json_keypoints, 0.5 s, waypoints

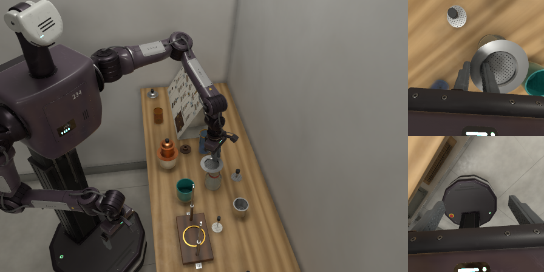R 365 -90 101, 0 0 -100, 0 -100 0, 110. L 475 403 142, 14 0 -99, 1 -100 0, 19. Base. Camera 868 -422 1211, -34 61 -72, 83 55 6
{"right": {"points": [365.2, -90.2, 221.0, 364.9, -25.4, 100.9, 364.9, -155.4, 101.1]}, "left": {"points": [458.0, 402.1, 260.9, 475.3, 382.9, 142.0, 474.9, 422.1, 142.1]}, "base": [0.0, 0.0, 0.000]}

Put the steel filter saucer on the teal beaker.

{"right": {"points": [364.7, -90.5, 220.9, 364.5, -25.6, 100.9, 364.6, -155.6, 101.0]}, "left": {"points": [444.8, 274.1, 262.8, 462.0, 256.6, 144.1, 461.2, 291.1, 143.9]}, "base": [-0.2, 0.1, 0.000]}
